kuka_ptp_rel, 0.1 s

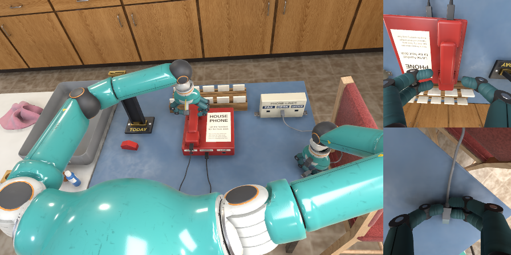R joints 77 101 -91 109 -91 49 -14, 383 -470 -2, 2 0 -100, -75 -66 -2, 8, tips 0 -14 128, 12 10 129, -12 11 129. L joints 107 25 -70 76 76 -90 -16, 551 -55 141, 17 0 -99, -1 100 0, 47, tips 0 33 129, 12 -31 131, -12 -31 130. Torso joints 416. Base. Camera -121 -212 880, 62 16 -76, 9 -99 -13

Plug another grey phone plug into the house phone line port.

R: PTP_REL {A1 0.27, A2 0.61, A3 0.33, A4 0.52, A5 0.26, A6 0.55, A7 -0.10}
R: GRIP(0.0)
L: PTP_REL {A1 -0.02, A2 0.09, A3 0.01, A4 0.19, A5 -0.01, A6 -0.02, A7 0.10}
L: GRIP(47.5)
